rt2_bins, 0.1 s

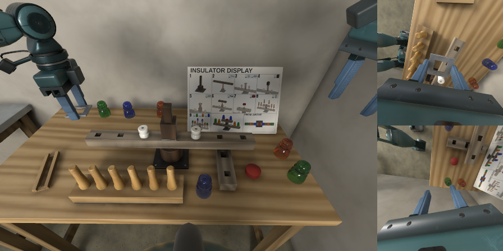R 372 -297 377, 1 0 -100, 94 35 1, 48. L 495 310 272, 0 -1 -100, 99 15 0, 53. Base. Head 0 40. Camera 114 0 533, 76 0 -64, 0 -100 0

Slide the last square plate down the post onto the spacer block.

0 128 128 128 128 128 128 145 133 107 131 128 128 124 145 128 128 128 128 128
